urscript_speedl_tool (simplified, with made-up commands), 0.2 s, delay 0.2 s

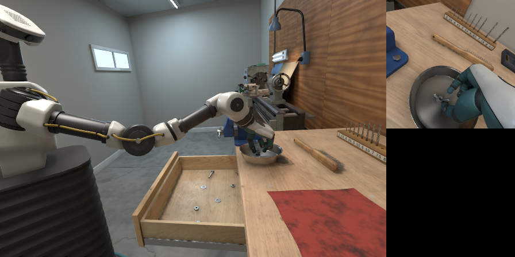R 218 283 648, 0 98 21, 100 0 -1, 10, tips 15 29 124, 15 65 125, 7 43 74, -10 40 66, -22 39 59. Camera 1203, -3 26 96, 99 10 0

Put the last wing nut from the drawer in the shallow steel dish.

speedl(in_tool([0.016, -0.015, -0.084, -0.06, -0.05, -0.17]), a=5)
rq_move(228)
set_thumb([0.000, 0.000, 0.000])
set_index([0.000, 0.000, 0.000])
set_middle([0.000, 0.000, 0.000])
set_ring([0.000, 0.000, 0.000])
set_little([0.000, 0.000, 0.000])
